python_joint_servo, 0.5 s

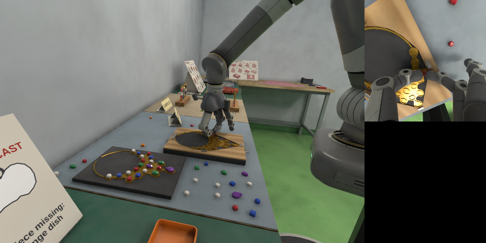R joints -30 20 -26 119 -8 51 88, 509 36 828, -1 -8 -100, -18 -98 9, 6, tips 0 -18 158, 30 101 173, 0 11 160, -30 101 173. Torso joints 624. Base. Camera 217 746 1134, 50 -80 -33, -84 -54 5
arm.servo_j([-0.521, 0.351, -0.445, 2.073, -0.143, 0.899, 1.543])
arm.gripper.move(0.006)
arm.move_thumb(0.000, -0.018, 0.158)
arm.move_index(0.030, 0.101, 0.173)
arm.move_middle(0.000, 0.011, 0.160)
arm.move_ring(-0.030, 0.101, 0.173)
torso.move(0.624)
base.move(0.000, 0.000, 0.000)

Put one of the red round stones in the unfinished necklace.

arm.servo_j([-0.511, 0.338, -0.443, 2.074, -0.144, 0.910, 1.520])
arm.gripper.move(0.013)
arm.move_thumb(0.000, -0.022, 0.158)
arm.move_middle(0.000, 0.016, 0.161)
arm.move_ring(-0.030, 0.101, 0.174)
